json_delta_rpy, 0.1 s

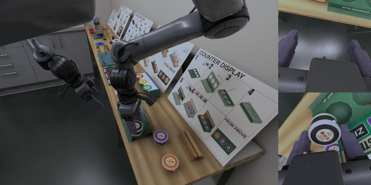R 229 -91 79, 5 -16 -98, 94 33 -1, 57. L 253 143 86, 41 -29 -87, -58 -81 0, 94. Base. Camera -124 -360 558, 66 47 -59, 57 -82 -1

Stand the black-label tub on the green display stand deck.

{"right": {"position": {"x": 9.1, "y": 6.7, "z": -4.7}, "grip": 0.57}}
